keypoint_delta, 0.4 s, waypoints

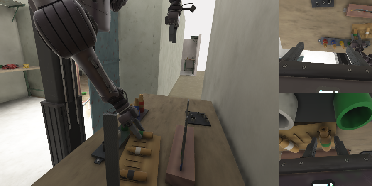R 11 351 556, 57 81 -14, 24 0 97, 43. L 176 -70 792, 0 100 0, -34 0 -94, 110. Base. Camera 379, 1 28 96, 100 -2 0

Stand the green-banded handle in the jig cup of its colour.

R500499500510501543489501458 L500500500500500500500500500
